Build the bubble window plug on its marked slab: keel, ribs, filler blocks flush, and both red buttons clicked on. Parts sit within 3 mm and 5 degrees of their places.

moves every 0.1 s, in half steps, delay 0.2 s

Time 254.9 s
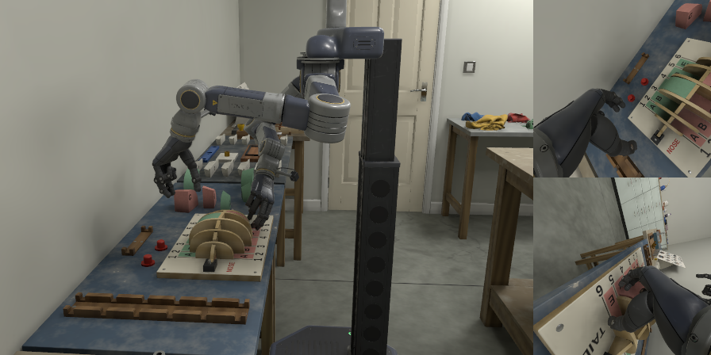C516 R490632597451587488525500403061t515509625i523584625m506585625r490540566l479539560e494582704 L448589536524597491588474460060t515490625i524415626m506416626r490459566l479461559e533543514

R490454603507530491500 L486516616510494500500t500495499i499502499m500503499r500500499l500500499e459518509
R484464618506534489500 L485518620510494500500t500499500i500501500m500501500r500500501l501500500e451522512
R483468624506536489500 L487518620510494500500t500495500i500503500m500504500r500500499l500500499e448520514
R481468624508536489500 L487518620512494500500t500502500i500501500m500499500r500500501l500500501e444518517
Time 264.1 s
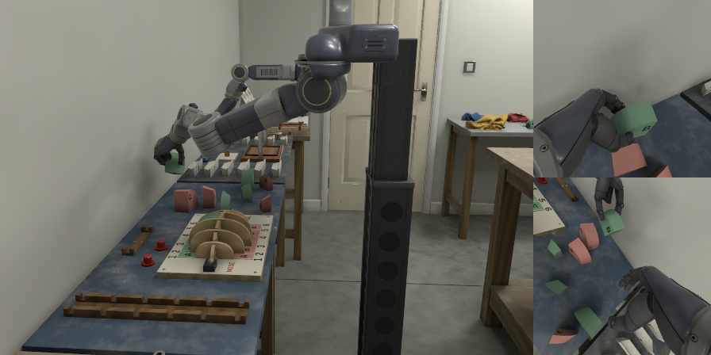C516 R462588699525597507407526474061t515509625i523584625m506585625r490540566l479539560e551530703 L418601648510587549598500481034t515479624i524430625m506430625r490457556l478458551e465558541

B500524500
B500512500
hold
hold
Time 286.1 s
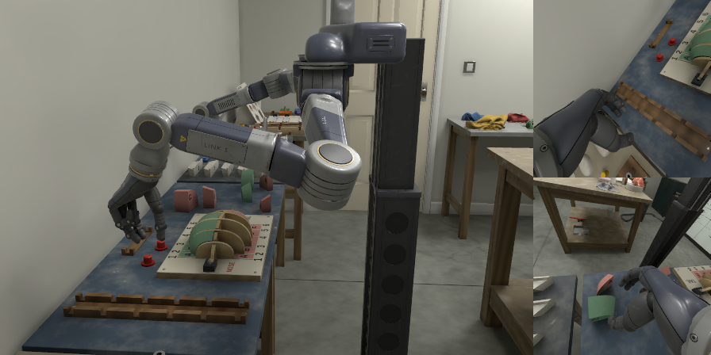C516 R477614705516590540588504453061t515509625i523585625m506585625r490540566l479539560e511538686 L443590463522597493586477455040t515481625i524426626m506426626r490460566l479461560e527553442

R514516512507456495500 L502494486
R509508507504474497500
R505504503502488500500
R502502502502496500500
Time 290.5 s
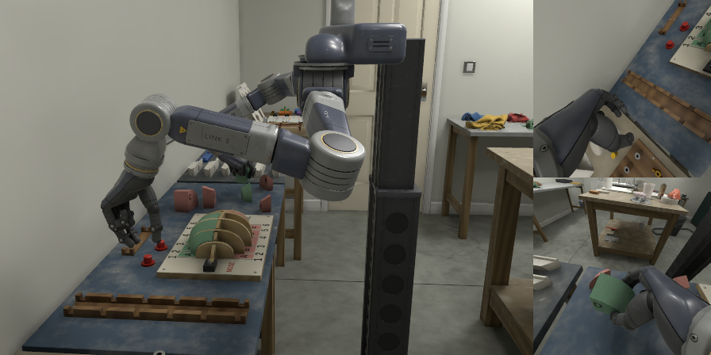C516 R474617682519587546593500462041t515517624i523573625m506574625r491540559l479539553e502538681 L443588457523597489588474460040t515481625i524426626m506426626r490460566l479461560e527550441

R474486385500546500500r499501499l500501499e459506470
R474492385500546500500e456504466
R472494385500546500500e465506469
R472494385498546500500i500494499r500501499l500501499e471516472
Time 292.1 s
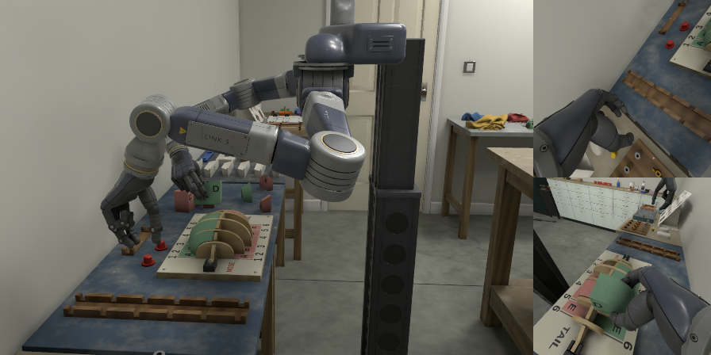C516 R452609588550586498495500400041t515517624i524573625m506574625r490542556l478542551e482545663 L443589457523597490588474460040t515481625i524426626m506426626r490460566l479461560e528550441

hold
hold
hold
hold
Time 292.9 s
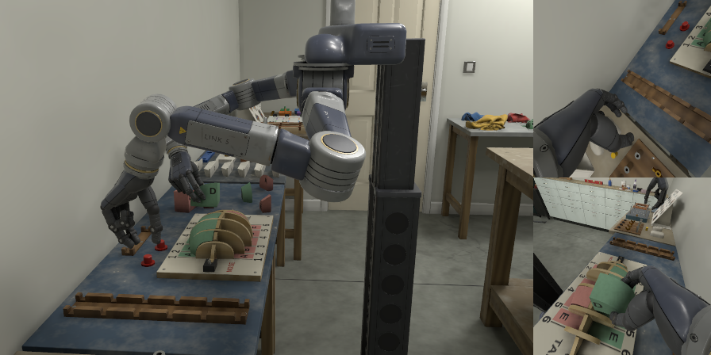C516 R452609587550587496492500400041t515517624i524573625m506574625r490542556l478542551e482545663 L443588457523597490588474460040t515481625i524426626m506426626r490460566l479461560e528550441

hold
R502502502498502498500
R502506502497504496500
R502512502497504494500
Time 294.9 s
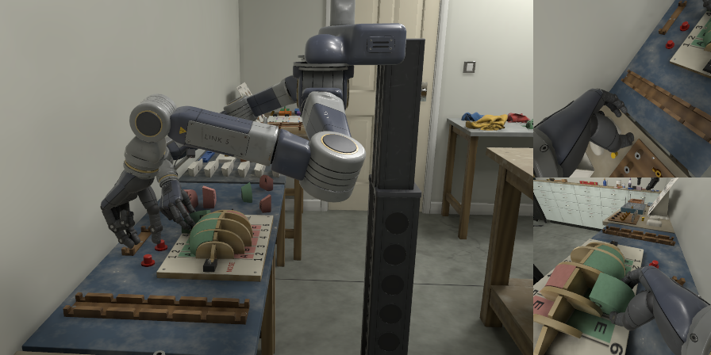C516 R444631587553585492489498401041t516517625i524573625m506573625r490543556l478542551e479559649 L443588457523597490588474460040t515481625i524426626m506426626r490460566l479461560e528550441

Rt500506499i499497499m500497499
R502498502t500499500i500499500m500499500
Rt500498500i500501500m500502500e495494497
Rt500498500i500503500m500503500
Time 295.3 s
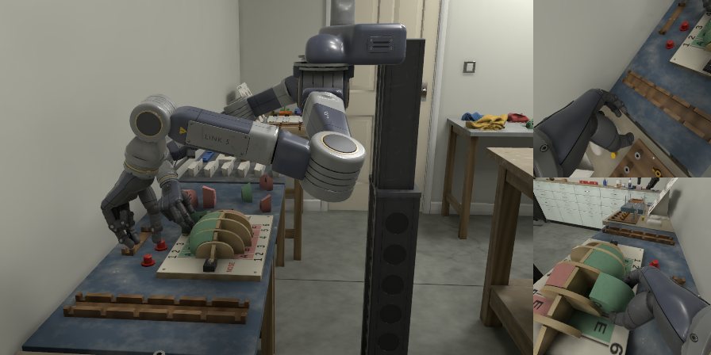C516 R444631587553585493489498401042t516517625i524574625m506574625r490543556l478542551e479559649 L443588457523597490588474460040t515481625i524426626m506426626r490460566l479461560e528550441

Rt500497500i500504500m500504500
R500500502500502500500t500493500i500508500m500508500r500499502l500499501
R490502504500510500500t499495500i500508500m500508500r500500504l501497503
R475504506500520502500r500499504l501498505
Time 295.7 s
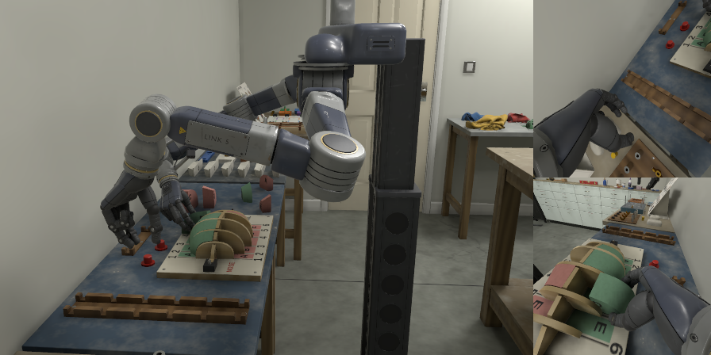C516 R444631587553585492488499401051t516512625i524578625m506579625r490543556l478542551e479558649 L443588457523597490588474460040t515481625i524426626m506426626r490460566l479461560e528550441

R457508507503536504500r500497504
R446510503505550505500r500498504l500500502
R450506492503556504500r500498504l500500503e516502526
R463502482500554502500r500500502e517498528
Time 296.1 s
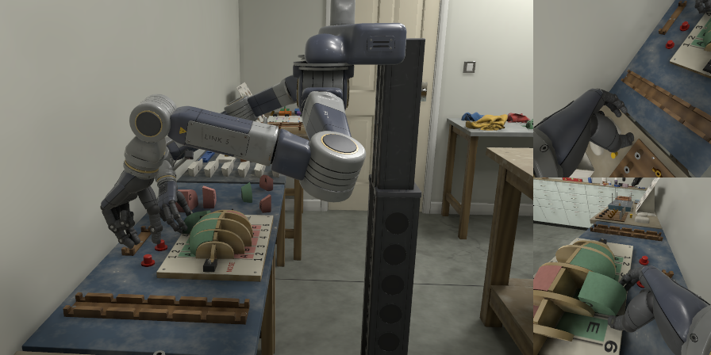C516 R436633587549586483468500405060t516509625i524584625m506584625r490540561l479539556e481560652 L443588457523597490588474460040t515481625i524426626m506426626r490460566l479461560e528550441

R479498483500540502500r500500502l500500503
R496498488500524502500r500500502
R513498494500512502500r500500502
R530498497
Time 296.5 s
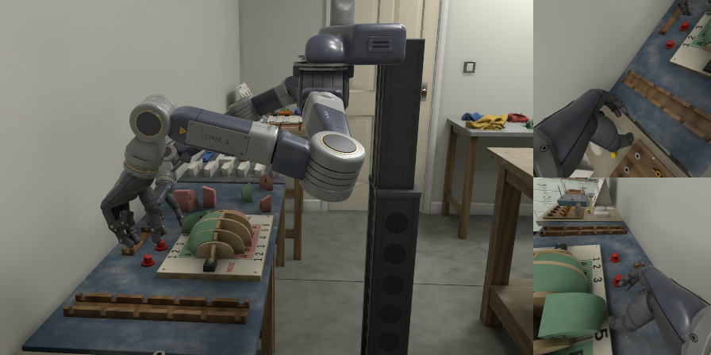C516 R428633583540586469438500421060t515509625i524584625m506584625r490540565l478539559e484559657 L443588457523597490588474460040t515481625i524426626m506426626r490460566l479461560e528550441

R540498498
R544500499
R544498499
R540498500e513494518
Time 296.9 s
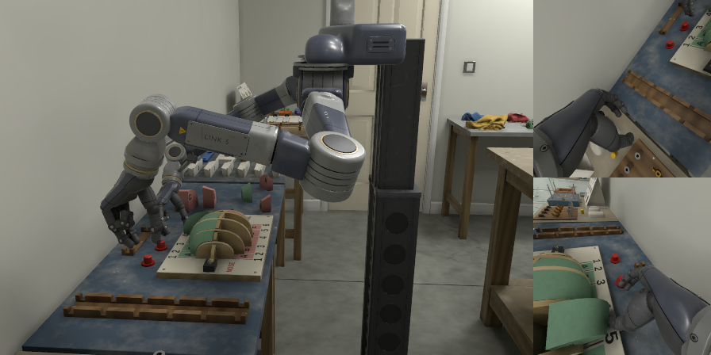C516 R434633582538587468435500424060t515509625i524584625m506584625r490540566l478539559e488559663 L443588457523597490588474460040t515481625i524426626m506426626r490460566l479461560e528550441

R531498501e508492513
R520500501
R510500500
hold
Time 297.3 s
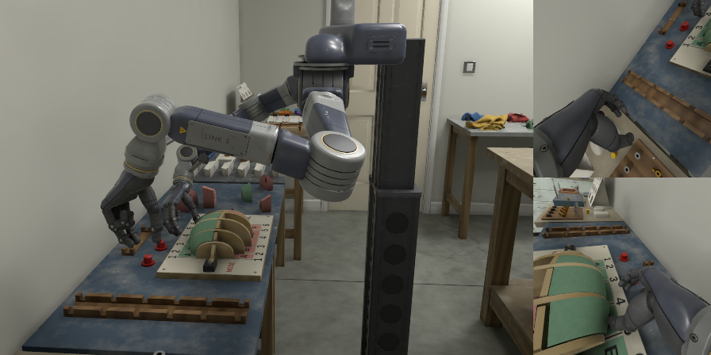C516 R442633582538587468436500423060t515509625i524584625m506584625r490540566l478539559e491558666 L443588457523597490588474460040t515481625i524426626m506426626r490460566l479461560e528550441

hold
R497496505500498500500t500504499i500495500m500495500
R492490511500494500500t500504500
R496478529498480500500t500504500i500495500m500495500
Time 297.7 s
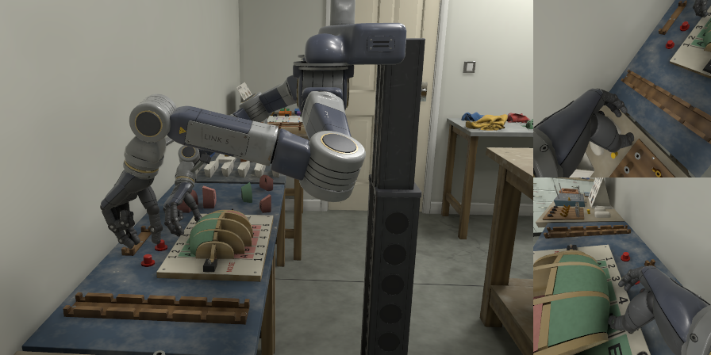C516 R442633582538587468436500423058t515510625i524583625m506583625r490540566l478539559e491558666 L443588457523597490588474460040t515481625i524426626m506426626r490460566l479461560e528550441

R508468549498462500500t500503500i500499500m500499500
R523472569498446502500t500507499i499497500m500497499r500501498l501500499e489486498
R537482581496436503500t500501500i500499500m500499500r500501500l501500500e485488492
R542490586496430501500e479488485
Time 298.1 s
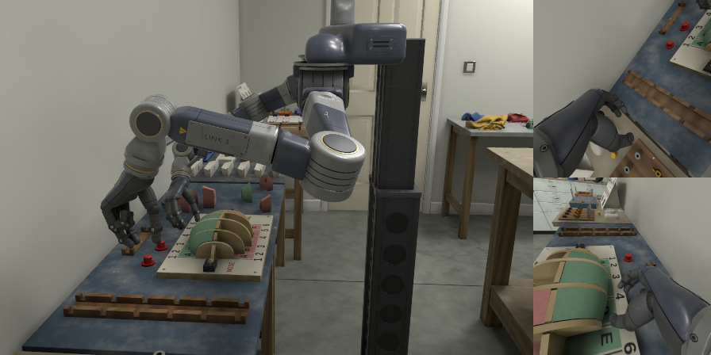C516 R443628590544587476453499412050t515514624i524579625m506579625r490540566l478539559e490556666 L443588457523597490588474460040t515481625i524426626m506426626r490460566l479461560e528550441

R544492588496428499500i500501500r500500501l500500501e475486480
R544492588496428499500e476486479
R544492588498430498500e477482481
R546494588498430498500e482480487
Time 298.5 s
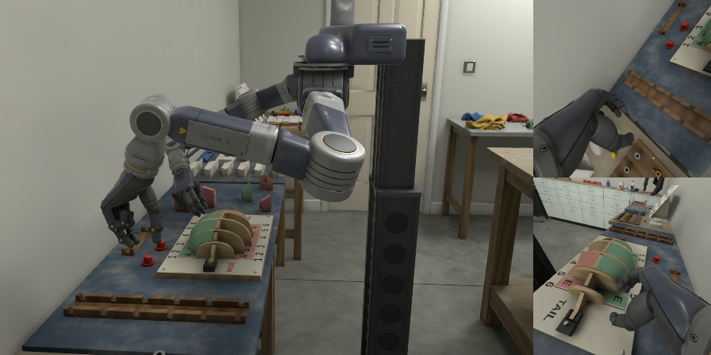C516 R453626612550587501510495401048t515515624i524578625m506578625r490540566l479539560e486553663 L443588457523597490588474460040t515481625i524426626m506426626r490460566l479461560e528550441

R549494590498428498500e485482492
R549494590498428498500e490478500
R549494590498428498500
R549492590499428496500
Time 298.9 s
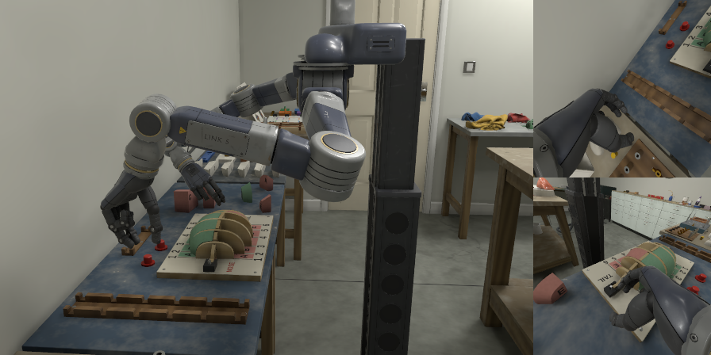C516 R461625629545587521553493416048t515515624i523578625m506578625r490540566l479539560e484548663 L443588457523597490588474460040t515481625i524426626m506426626r490460566l479461560e528550441

R549494590499428496500e509470521
R549494590500430498500e512462526
R549494591500430498500e521460531
R548494588499432496500e523460531
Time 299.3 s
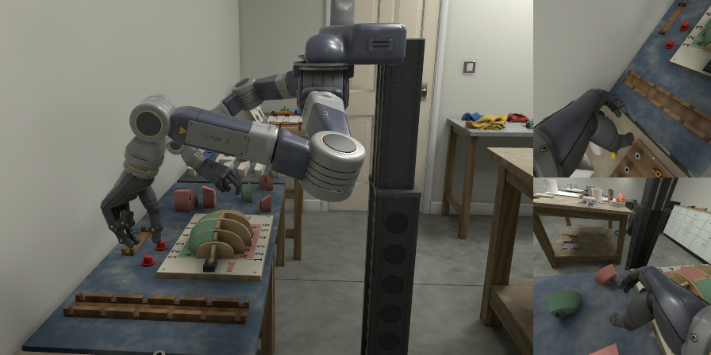C516 R471623649530586540589490455048t515515624i523578625m506578625r490540566l479539560e486542668 L443588457523597490588474460040t515481625i524426626m506426626r490460566l479461560e528550441

R545494580501438496500
R533496557502454498500
R520496535500472500500
R511500519500486500500
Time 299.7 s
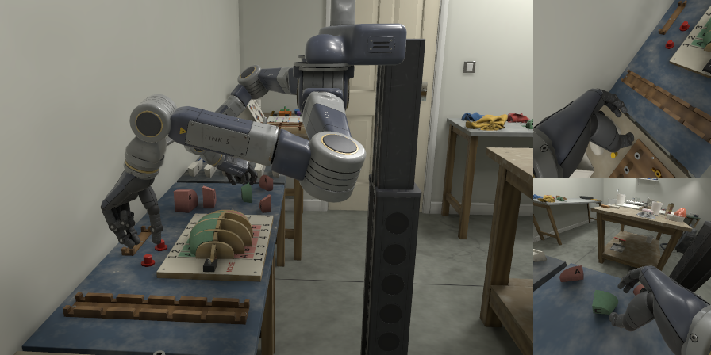C516 R479622667510586550599488501048t515515624i523578625m506578625r490540566l479539560e492534675 L443588457523597490588474460040t515481625i524426626m506426626r490460566l479461560e527550441

R505500507
hold
hold
hold
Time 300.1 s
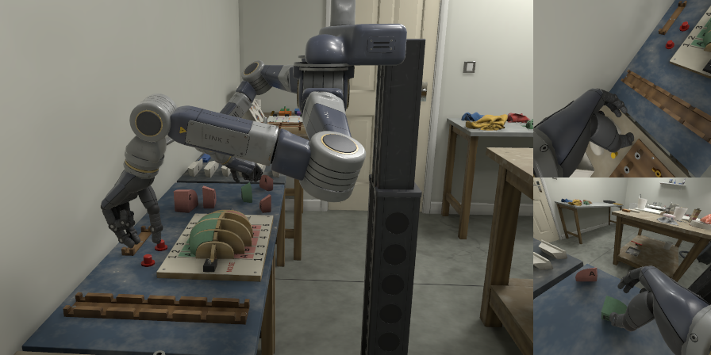C516 R481621671505586551599488510048t515515624i523578625m506578625r490540566l479539560e493533676 L443588457523597489588474460040t515481625i524426626m506426626r490460566l479461560e527550441

R504508501
R504518501
R502532502
R502544502
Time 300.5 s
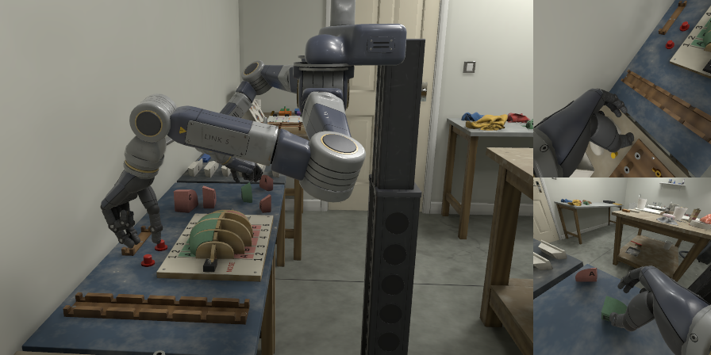C516 R481623671506586551599488510048t515515624i523578625m506578625r490540566l479539560e493534676 L443588457523597489588474460040t515481625i524426626m506426626r490460566l479461560e527550441

R504550501e490534485
R504548501e490528485
R504536501500502500500
R502522502
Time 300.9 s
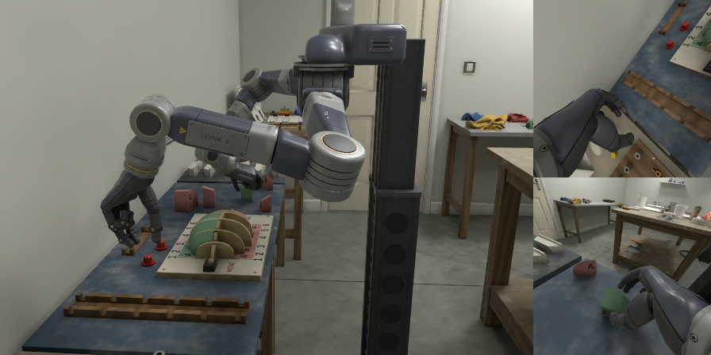C516 R481634671506586551599488510048t515515624i523578625m506578625r490540566l479539560e491541673 L443588457523597489588474460040t515481625i524426626m506426626r490460566l479461560e527550441

R502510502
hold
hold
Rt500505500i500496500m500496500
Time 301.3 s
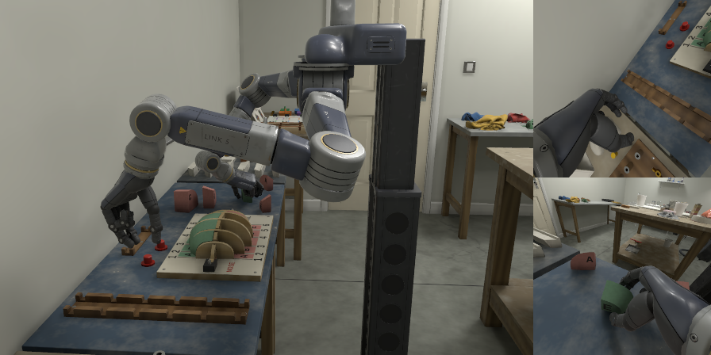C516 R481637671506586551599487509048t515515624i523578625m506578625r490540566l479539560e491543672 L443588457523597490588474460040t515481625i524426626m506426626r490460566l479461560e527550441

Ri500495500m500495500
Rt500505500m500495500
Rt500505500i500496500m500495500
Rt500504500i500496500m500495500
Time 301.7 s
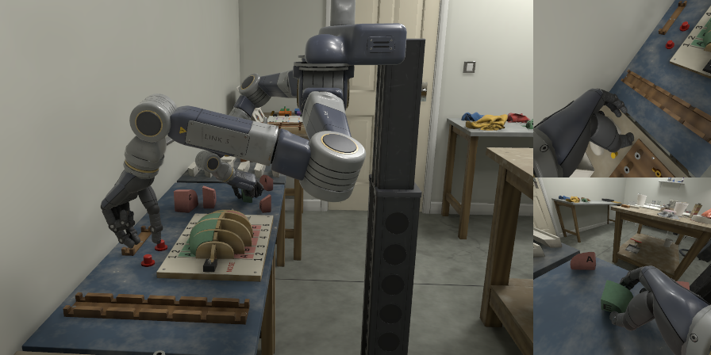C516 R482637671506586551599487509040t515519625i523575625m506574625r490540566l479539560e491543673 L443588457523597489588474460040t515481625i524426626m506426626r490460566l479461560e527550441

Rt500504500i500496500m500495500
Rt500505500i500496500m500495500
Rt500505500i500496500m500495500
Rt500500499i500496500m500501500
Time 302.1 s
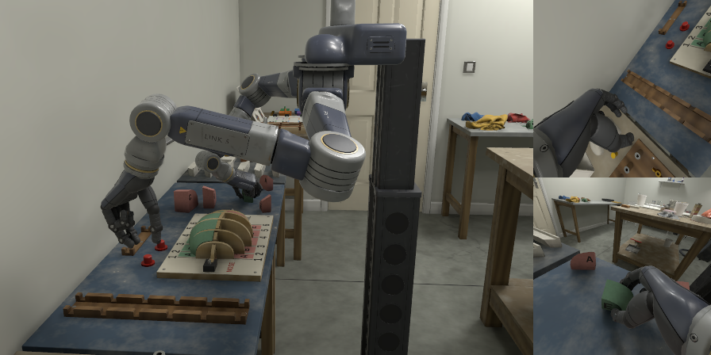C516 R482637671506586551599487509031t515523625i523569625m506568625r490540566l479539560e491543673 L443588457523597489588474460040t515481625i524426626m506426626r490460566l479461560e527550441

Rt500502499i501500500m500499499
Rt500508499i500499500m500496499r500500499l500500499
Rt501513498i499497499m500494498r500500497l500500497
R502498498t501514497i499495499m500493498
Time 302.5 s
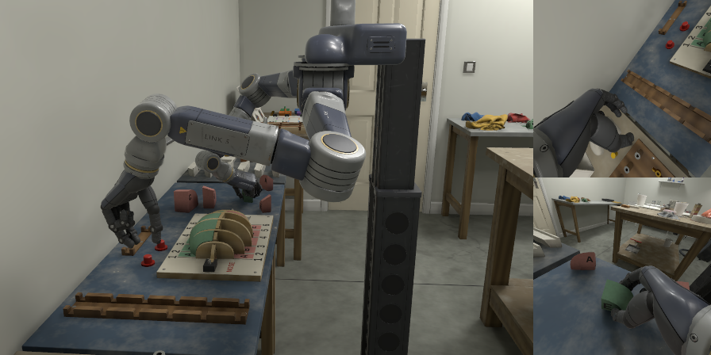C516 R481637671506586551599488509029t515524624i524568625m507568625r490540566l479539560e491543673 L443588457523597490588474460040t515481625i524426626m506426626r490460566l479461560e527550441

R496496488500510500500r500500497l501500497
R488490476500522500500i499494499m499493498r500500497l501501498
R476482453500540500500l501501498
R467474432500558500500r499500497l500500498
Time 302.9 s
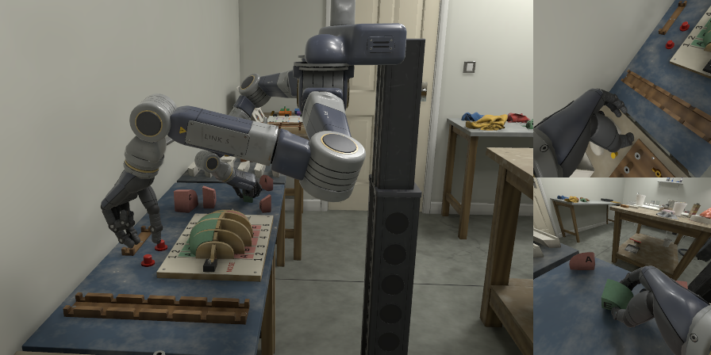C516 R480636669510586550599487501028t515525624i524568625m507568625r491540562l479540556e490544672 L443588457523597489588474460040t515481625i524426626m506426626r490460566l479461560e527550441

R463470421500568500500e482518475
R463470419500572500500r500500497l500500498e484516476
R463470421500572500500e489514481
R463468421500572500500e496512490
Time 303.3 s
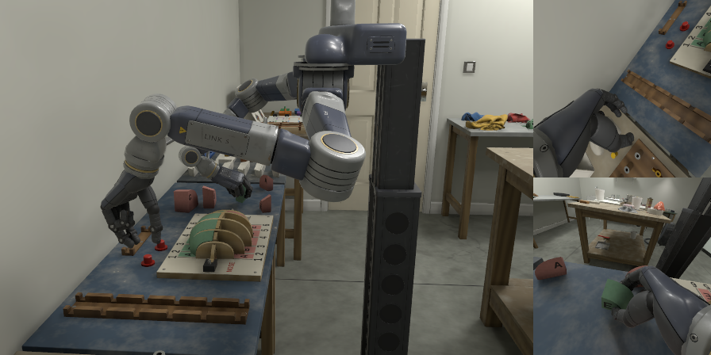C516 R474630654530586542591487461027t515525624i523568626m506568625r490540560l479540554e487548667 L443588457523597489588474460040t515481625i524426626m506426626r490460566l479461560e527550441

R463468421500572502500r500501498l500501498e502510500
R463470421500572502500e511508508
R465470420500574500500e517506516
R467470420500574500500t500512497i500494498r499501499l500501499
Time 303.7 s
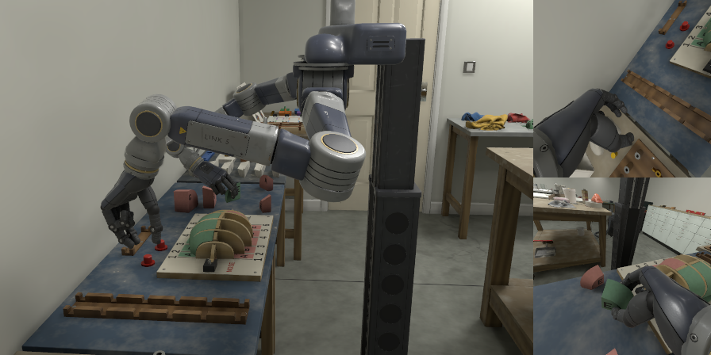C516 R466624635547586520557488419027t515525624i523568626m506568625r490541557l479541552e487550666 L443588457523597490588474460040t515481625i524426626m506426626r490460566l479461560e528550441

R467470422500574502500
R467470422500572502500e540506532
R468478424500570500500t500513497r500502500e539506528
R473490429500566500500e538512524
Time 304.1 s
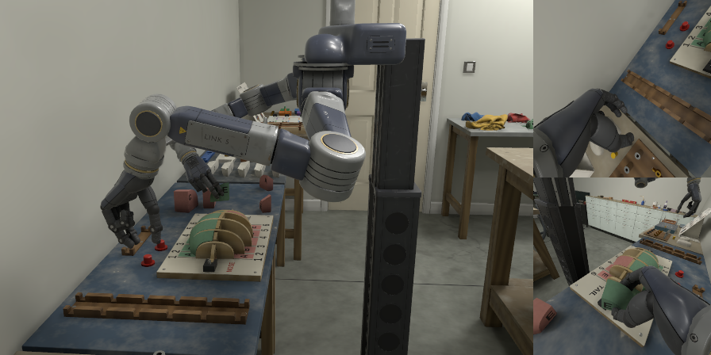C516 R457616614551586490500488401027t515525624i524567625m506567625r490542556l478542551e494552672 L443588457523597490588474460040t515481625i524426626m506426626r490460566l479461560e528550441

R482502448500550502500e531514517
R489506469498530502500e520510509
R496506485498516502500
hold
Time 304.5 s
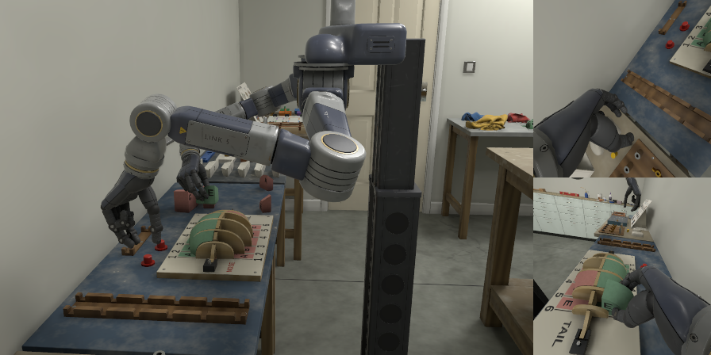C516 R452616603544586473466488407027t515525624i524567625m506567625r490543556l478542550e500554676 L443588457523597490588474460040t515481625i524426626m506426626r490460566l479461560e528550441

hold
R504500501500500500500
hold
hold
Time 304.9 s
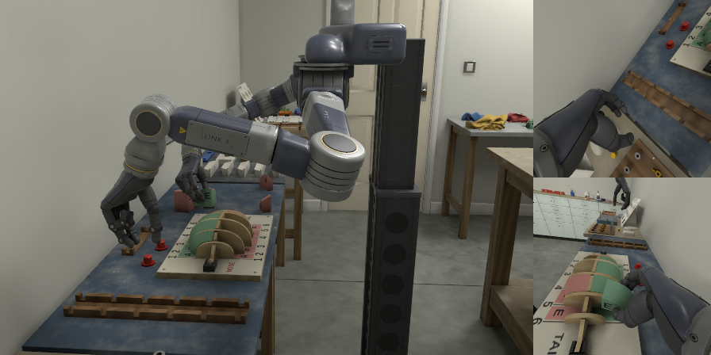C516 R451616601542586471461488409027t515525624i524567625m506567625r490543556l478542550e501554676 L443588457523597489588474460040t515481625i524426626m506426626r490460566l479461560e527550441

R502502500500502502500
R504506499503504504500
R504514499503504504500
R504520499
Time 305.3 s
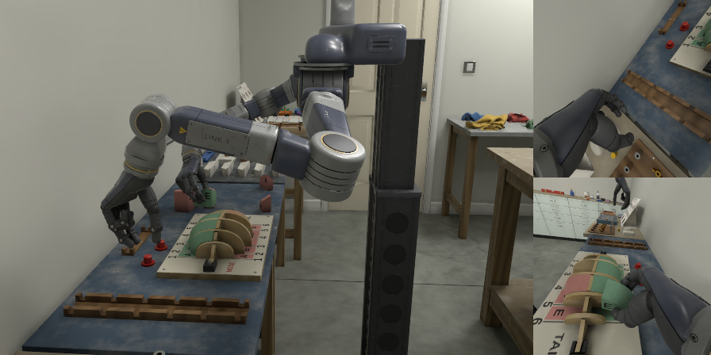C516 R451617601542586471460488409027t515525624i524567625m506567625r490543556l478542550e502554677 L443588457523597490588474460040t515481625i524426626m506426626r490460566l479461560e528550441

R504528499500502502500
R502532500
R502534500
R502534500e492514487
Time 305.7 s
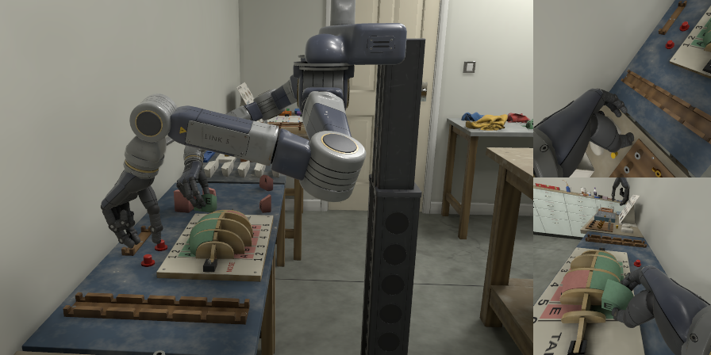C516 R452622601539587471459488410027t515525624i524567625m506567625r490543556l478542550e503558676 L443588457523597490588474460040t515481625i524426626m506426626r490460566l479461560e527550441

R502532500t502513497m500493498
R502530502
R502522502
R502514502
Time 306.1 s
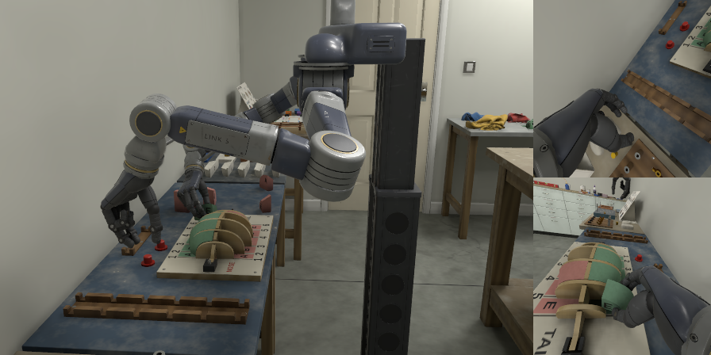C516 R452631601540587471459488410027t515525624i524567625m506567625r490543556l478542550e502561673 L443588457523597489588474460040t515481625i524426626m506426626r490460566l479461560e528550441

R502508502502500500500
hold
hold
hold
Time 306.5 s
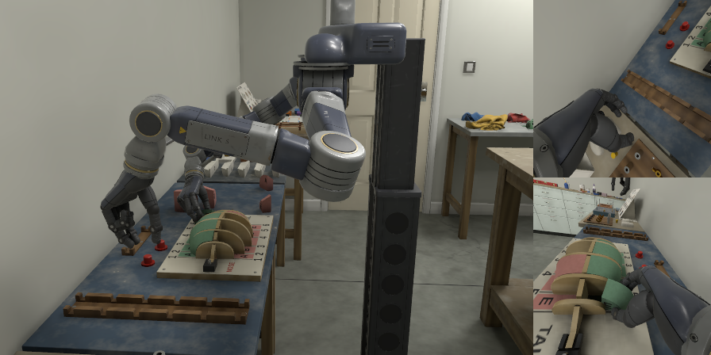C516 R451632601540587471458489410027t516525624i524567625m506567625r490543556l478542550e502562673 L443588457523597490588474460040t515481625i524426626m506426626r490460566l479461560e528550441

hold
hold
hold
hold
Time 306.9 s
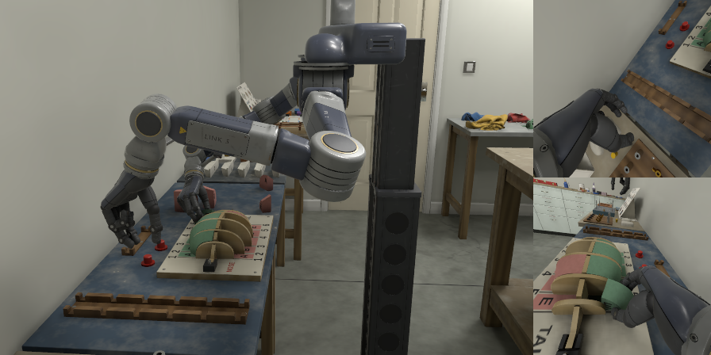C516 R451632601540587471458489410027t516525624i524567625m506567625r490543556l478542550e502562673 L443588457523597490588474460040t515481625i524426626m506426626r490460566l479461560e528550441

hold
Rt500511498i499495499m500494498
R504498501t500505499i500498499m500498499
Rt500499500i500501500m500501500
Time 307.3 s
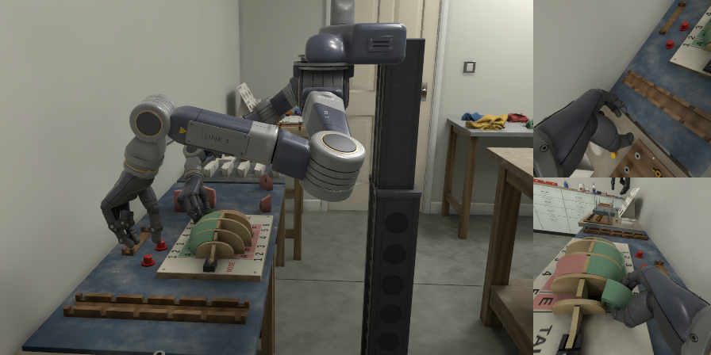C516 R451632601540587471458489410027t516525624i523567625m506567625r490543556l478542550e502562673 L443588457523597490588474460040t515481625i524426626m506426626r490460566l479461560e528550441

Rt500498500i500502500m500502500
R504498499t500497500i500503500m500503500
R502496500t500496500i500504500m500504500
R494490503498506500500t500493500i501509501m500509500r500498503l500499503
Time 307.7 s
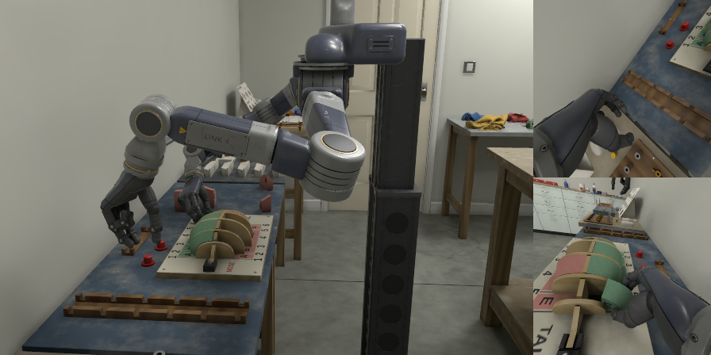C516 R452632601540587471459489410032t515522625i523569625m506569625r490543556l478542550e502562673 L443588457523597490588474460040t515481625i524426626m506426626r490460566l479461560e528550441

R485480504498512498500m500507500r500499503
R472474504498522498500t500497500i500504500r500498506l501498506
R462478506498530498500l500499503e501490508
R458504505498532498500r500500504l501498503
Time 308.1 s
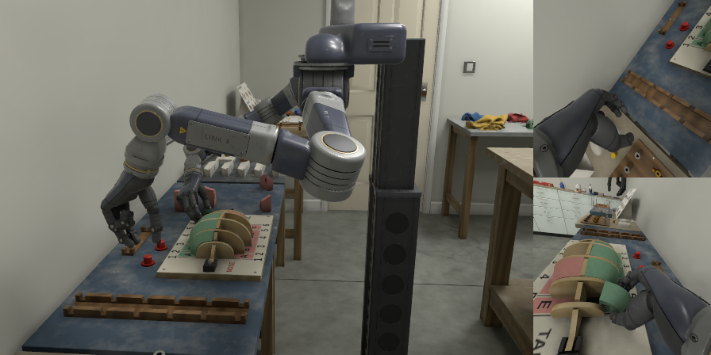C516 R448629601538586467450488414046t515516625i524578626m506577626r490542560l478540554e503561674 L443588457523597490588474460040t515481625i524426626m506426626r490460566l479461560e528550441

R460528500500530498500r500500502l501499503
R473530496500522500500r500500502
R487520494500514502500r500500502
R502510489r500500502l500500501
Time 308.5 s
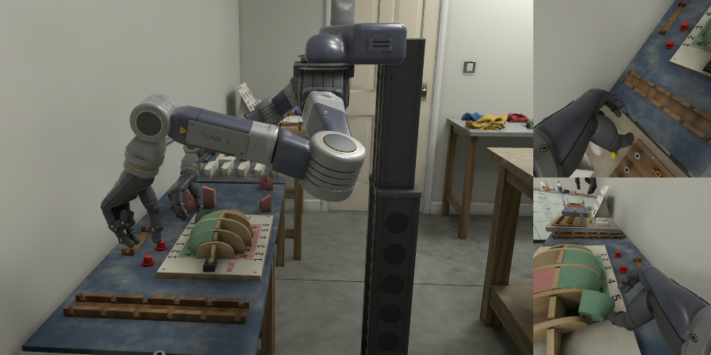C516 R440632601532586459434489425046t515516625i524577625m506578626r490541564l479539558e504564673 L443588457523597490588474460040t515481625i524426626m506426626r490460566l479461560e528550441

R518502483r500499501
R527500481r500499501
R534498483
R537498488e518496513
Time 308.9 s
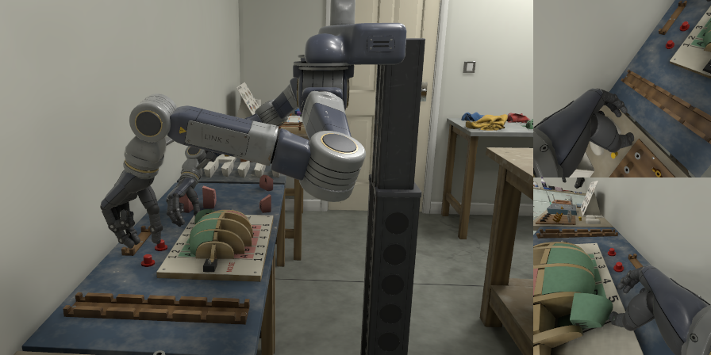C516 R441634597529586458431488428046t515516625i524577625m506578626r490540566l479539559e505565673 L443588457523597490588474460040t515481625i524426626m506426626r490460566l479461560e528550441

R538498494e518494513
R528500500e514496510
R518500499
R510498500
